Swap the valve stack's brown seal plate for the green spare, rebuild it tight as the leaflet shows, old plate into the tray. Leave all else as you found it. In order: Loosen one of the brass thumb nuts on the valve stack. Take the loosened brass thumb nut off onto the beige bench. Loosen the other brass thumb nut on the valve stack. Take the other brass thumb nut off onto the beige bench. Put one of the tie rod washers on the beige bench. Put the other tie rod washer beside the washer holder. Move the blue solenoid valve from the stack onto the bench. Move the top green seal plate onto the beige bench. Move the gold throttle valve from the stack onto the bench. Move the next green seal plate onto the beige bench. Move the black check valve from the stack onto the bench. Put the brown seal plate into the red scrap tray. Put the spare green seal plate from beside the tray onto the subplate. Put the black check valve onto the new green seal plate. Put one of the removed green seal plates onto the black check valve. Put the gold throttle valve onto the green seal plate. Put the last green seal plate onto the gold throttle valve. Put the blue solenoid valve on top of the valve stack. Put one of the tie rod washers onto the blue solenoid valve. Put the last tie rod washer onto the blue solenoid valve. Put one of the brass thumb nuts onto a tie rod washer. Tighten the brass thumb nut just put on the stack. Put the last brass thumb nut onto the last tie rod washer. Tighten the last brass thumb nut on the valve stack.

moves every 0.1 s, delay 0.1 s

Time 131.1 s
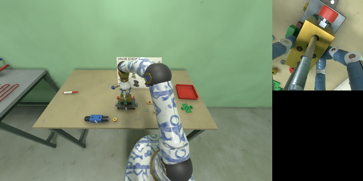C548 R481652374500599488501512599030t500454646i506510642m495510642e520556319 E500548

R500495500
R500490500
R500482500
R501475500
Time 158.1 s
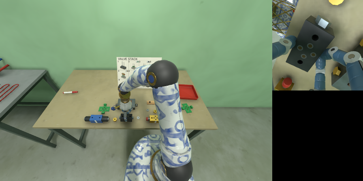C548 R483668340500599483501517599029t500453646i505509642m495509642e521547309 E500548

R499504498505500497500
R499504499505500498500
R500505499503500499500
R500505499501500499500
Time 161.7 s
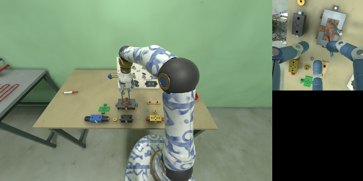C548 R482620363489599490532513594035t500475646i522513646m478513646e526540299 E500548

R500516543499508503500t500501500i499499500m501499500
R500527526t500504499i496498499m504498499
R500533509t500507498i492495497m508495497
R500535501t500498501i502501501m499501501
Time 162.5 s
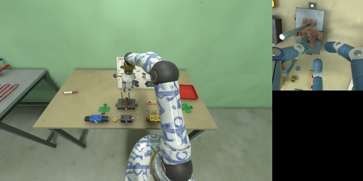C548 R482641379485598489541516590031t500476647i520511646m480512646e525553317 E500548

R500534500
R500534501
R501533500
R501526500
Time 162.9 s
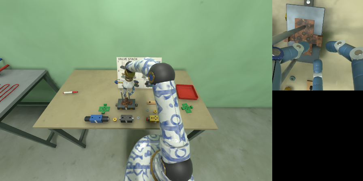C548 R482656380484598489541516590033t500475647i521512647m479512646e524557321 E500548

R500518500
R500515499
R500512500
R500507500
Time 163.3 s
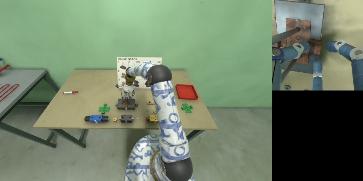C548 R482665380484598489541516590033t500475647i521512647m479512646e523561324 E500548

hold
hold
Rt500503500i497499500m501499501
Rt500506500i496498500m503498501
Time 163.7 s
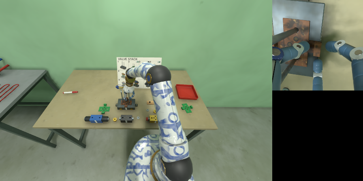C548 R482667380484598490541516590033t500475647i521512647m480512646e523562325 E500548

Ri495498500
Rt500506500i496497500m504497500
Rt500506500i496497500m504497500
Rt500505500i496497500m504497500
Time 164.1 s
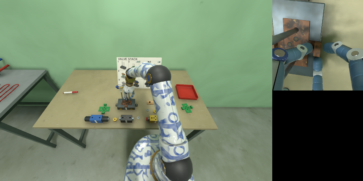C548 R482667380484598490541516590021t500482647i516510647m483510647e523562325 E500548

Rt500506500i495498500m504497500
Rt500501500i495498500m504498500
Ri499500500m505498500
Rm503499500
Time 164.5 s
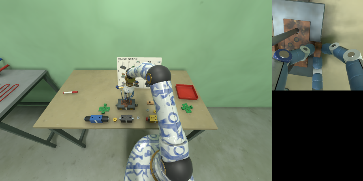C548 R482667380484598490541516590013t500485647i513508648m488507647e523562325 E500548

Rt500508497i493495496m506497497
Rt500513494i487492492m510494493
Ri487492493m510494493
hold
Ri489492494
Ri490491494
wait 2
R500495500
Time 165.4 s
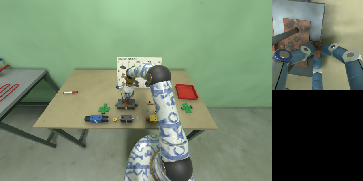C548 R482667379484598489541516590009t500487647i511507646m490506646e523562325 E500548

R500490500
R500482500i489491493m510494494
R501475500t500512495i488490493
R500470500t500513494i488489492m511493493
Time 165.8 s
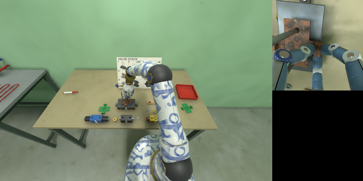C548 R482662379484598490541516590009t500487647i511507646m490506646e523560323 E500548

R500468500t500514493i486489491m513492492
R500468500t500515492i486488490
R500468500
R500468500t500514492
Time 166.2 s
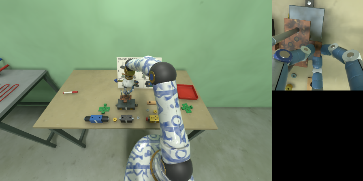C548 R482648379484598490541516590009t500487647i511507646m490505645e524555319 E500548

R500468500
R500468500
R500468500
R501468500
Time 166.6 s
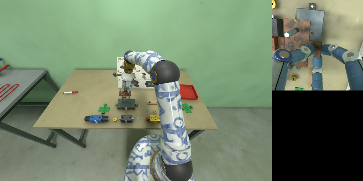C548 R482634379484598490541516590009t500487647i511507646m490505645e525551315 E500548

R501468500
R500468500
R502470500500502500500
R516479502499508499500
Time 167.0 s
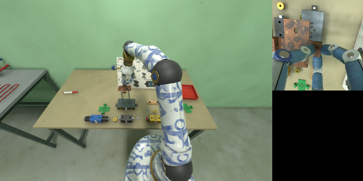C548 R482620380484598490541516590009t500487647i511507646m490505645e525549312 E500548

R532491504499514497500i487487490
R544502507499519496500
R550508507499523496500
R553511507500524497500
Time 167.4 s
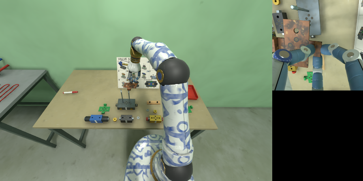C548 R497618382486599492562514577009t500487647i511507646m490505645e529546310 E500548

R553513507500524497500
R553514507500524496500
R552514507500524496500
R552514507500524497500
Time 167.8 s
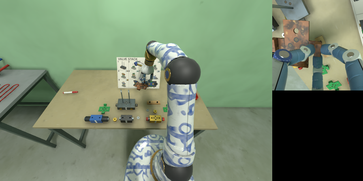C548 R520624385489599497586511550009t500487647i512507646m491505645e534544308 E500548

R552515507501523497500m511491493
R552516507501523497500
R552516507501524498500
R551516507502524498500
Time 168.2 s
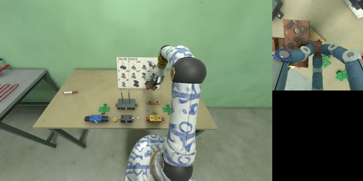C548 R543630388492600501598508517009t500487647i511506646m490505645e540545309 E500548

R551516507502524498500
R551516507502524499500
R551517507502524499500e518511510
R551518507502524499500
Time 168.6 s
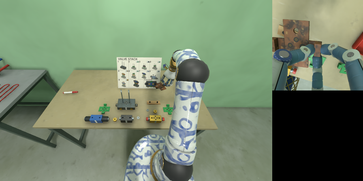C548 R565638391495600505598506481009t500487647i512506646m490505645e545548313 E500548

R551517506502523499500
R551518507503523499500
R550518507503524500500
R550519507503524500500
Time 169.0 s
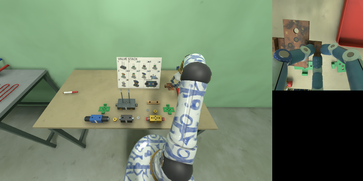C548 R587646394498600509585506448009t500487647i512506646m490505645e553555318 E500548

R550520507504523500500
R550520507504523501500
R549520506504524501500
R547522507504523501500t501515492i487487490m510492493
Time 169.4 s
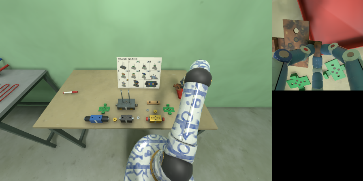C548 R609654397501599514561510422009t500487647i512506646m490505645e563565324 E500548

R543522506504521501500
R533518505503516501500
R521512503503511500500
R509506502502506500500
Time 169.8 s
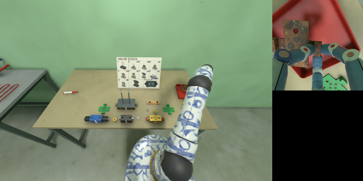C548 R625663399503599517537514408009t500487647i512506646m490505645e572577328 E500548

hold
R500500500
hold
R500501500
R500506500502502500500
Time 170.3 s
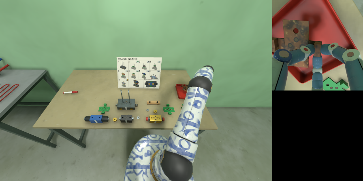C548 R627664399504598518534515407009t500487647i512506646m490505645e574579328 E500548

R500511500503504500500t501515492m509492494
R499515499502504500500
R499517499
R500517499501501500500
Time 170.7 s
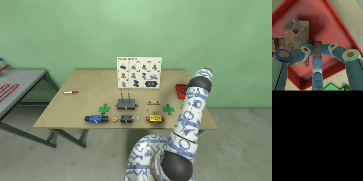C548 R627669399505598520529518406009t500487647i512506646m490505645e574579328 E500548

R501515499
R500511500
R500508500
R500507500
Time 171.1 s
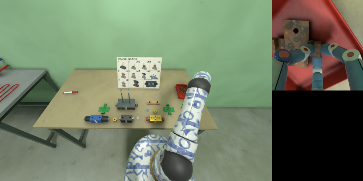C548 R627675399505598521529519406009t500487647i512506646m490505645e574582329 E500548

R500506500
R499503500
hold
hold
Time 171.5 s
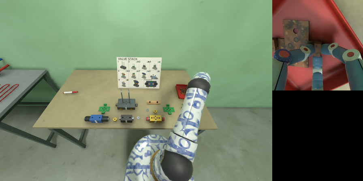C548 R627677399505598521529519406009t500487647i512506646m490505645e574583330 E500548

R500502500499500500500t501508496i493493496m504496497
Rt500499500i499500500m501500500
Ri501500500m499500500
Rt500498500i501501500m499501500
Rt500498500i502501500m498501500
Rt500497500i502501500m497501500
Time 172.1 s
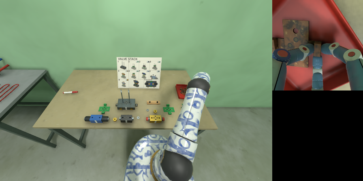C548 R627677399505598521529518406013t500485646i513508647m489506645e574583330 E500548

Rt500492500i507504500m491505501
Rt500491500m490506501
Rt500492500i507504500m489507502
Rt500498500i505503500m489507502
Rt500501500m490507503
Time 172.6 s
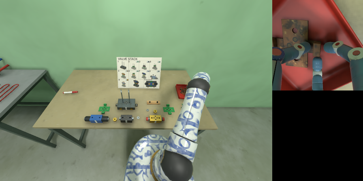C548 R627677399505598521529518406026t500476646i519511646m485508644e574583330 E500548

Rt500502500i499500500m490506503
Rm491506504
Ri497499500m491506504
Rm491506505
R499498499
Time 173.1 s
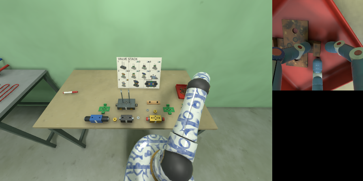C548 R627677399505598521529518406028t500478646i520512646m481510644e574583330 E500548

R499491499m491506505
R499480498500497500500m493505504
R499467495499493500500m500500501
R498466483498484500500t500498500i502501500m504498498
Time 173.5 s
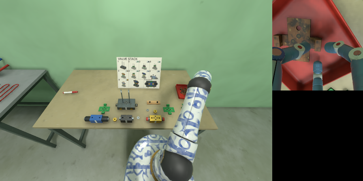C548 R627670398505598521532518407034t500478646i519511646m473516649e574580329 E500548

R496477466497472499500m505497497
R494488454497464499500
R493495449498462500500
R493502449498462501500
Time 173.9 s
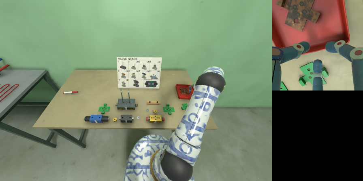C548 R624662383498598518568515428033t500476646i520512646m478513647e574567320 E500548

R493508452499463501500
R495512461500469501500
R497512474500478501500
R498509487499487501500
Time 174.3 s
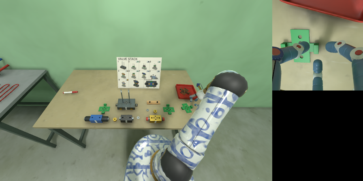C548 R621665365489598515594515469033t500476646i521512646m478513647e579558309 E500548

R499505495
hold
hold
hold
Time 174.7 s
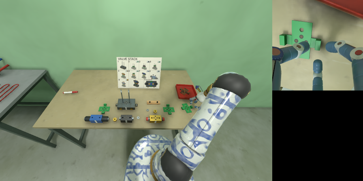C548 R621667363487598513596516476033t500476646i521512646m478513647e581559308 E500548

R499506498
R499514496500501500500e507503498
R499518496e508506499
R499519497500501501500e506508502
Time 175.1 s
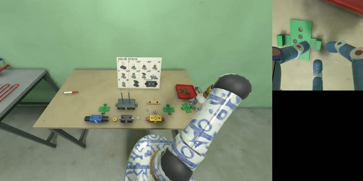C548 R621671362487598513596516475033t500476646i521512646m478513647e582560308 E500548

R499516499
R500511500
R500505500
hold
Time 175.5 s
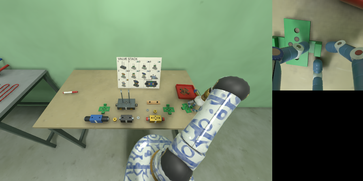C548 R620677361487598513595517474033t500476646i521512646m479512646e584563309 E500548

Rt500502500i499499500m501499500
Rt500504500i497498500m503498500
Rt500504500
Rt500504500i497498500m503498500
Rt500504500i497498500m503498500
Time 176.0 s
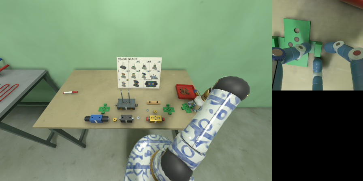C548 R620677361487598513595516474026t500479646i518511646m481511646e585563309 E500548

Rt500504500i497498500
Rt500504500i497498500m503498500
Rt500504500i496498500m503498500
Rt500504500i496498500
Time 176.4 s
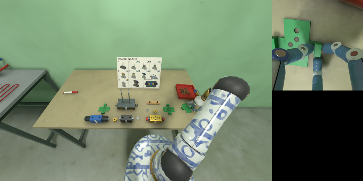C548 R620677361487598513595517474019t500484646i515509646m484509646e585563309 E500548

R500500500t500504500i496498500m503498500
Rt500499500i501500500m503498501
Rt500499500i501500500m503498501
Rm504498501
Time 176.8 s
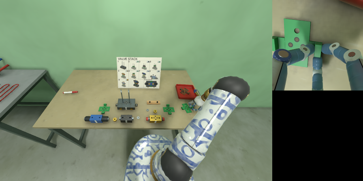C548 R620677361487598513595517474014t500485647i514508647m487507647e585563309 E500548

Rm505497500
Rt500504498i495497498m504498497
Rt500508496i490494495m508496494
Rt500506497i492495496m506497495
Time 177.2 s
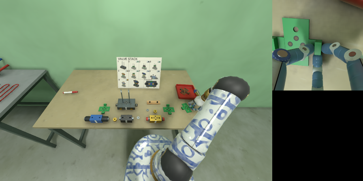C548 R620677361487598513595517474010t500486646i513508646m491505646e585563309 E500548

Rt500506497i492495496m506497496
Rt500507497i491494495m507496496
Rt500508496i490494494m508495495
hold
R500499500m508496496
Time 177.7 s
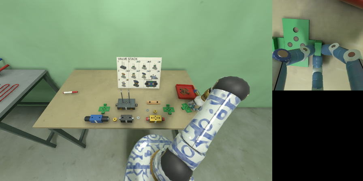C548 R620677361487598513595517474008t500487646i512508646m492504645e585563309 E500548

R500495500i491493495
R499490500
R494482500500497499500t500508496i490493494m508495495
R487474501500494499500t500509496
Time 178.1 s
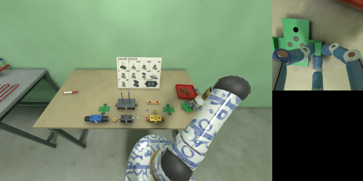C548 R620674361487598513595516475008t500487646i512507646m492504645e584562308 E500548

R475468504500490499500i489492494m509495495
R463466506499487499500t500510495i488492493m509495494
R456468506499486499500t500511495i487491492m511494493
R453470506499486500500t500511494i486490491m511493493
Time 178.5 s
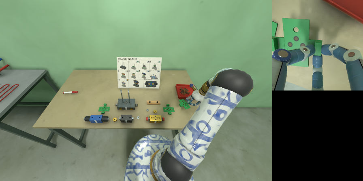C548 R608660363487599511599514490007t500487646i512507646m493504645e575553305 E500548

R452472506498486500500
R451474507498486500500
R451476507499486500500
R450477506499486501500
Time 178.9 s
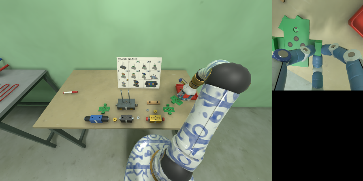C548 R587649366486599507599513511007t500488645i511507646m493504645e564544301 E500548

R450477507499486501500
R449478507499486501500
R449479507499486501500
R449480507499486501500
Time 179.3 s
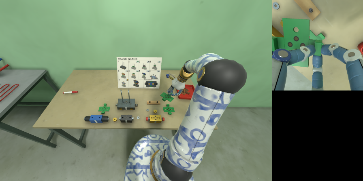C548 R565639368485599503594513531007t500488645i511507646m493504645e554540298 E500548

R449481507499486501500
R449481507499486501500
R448482506500486501500
R448483507500486501500t500511494m510494494
